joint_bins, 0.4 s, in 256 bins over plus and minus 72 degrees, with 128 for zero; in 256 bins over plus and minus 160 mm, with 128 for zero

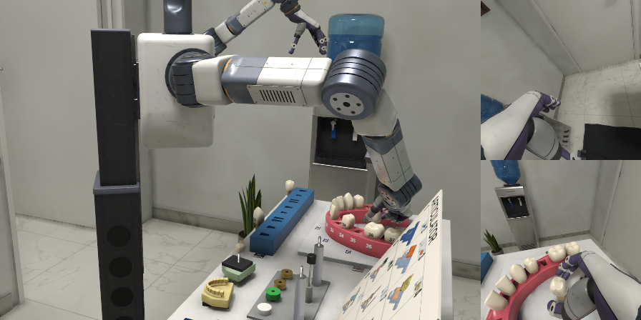R joints 98 46 -145 90 -150 -23 -78, 540 -178 61, -24 58 -78, 91 42 3, 45, tips 15 17 124, 24 77 126, 7 77 125, -9 40 62, -22 39 57. L joints 104 67 -66 102 -98 94 -147, 525 361 455, 0 0 -100, -100 0 0, 96, tips 15 12 123, 21 -106 124, 4 -106 125, -13 -107 122, -28 -104 102. Torso joints 699. Base. Camera -59 -1246 534, 21 94 -27, 98 -21 2

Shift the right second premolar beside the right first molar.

130 128 127 129 128 128 129 120 128 128 128 128 128 128 128 128 128 127 128 130 127 129 129 128 128 128 128 128 128 128 255 128 128 128 128 128 128 128 128 128 128 128 128 128 128 128 128 128 128 128
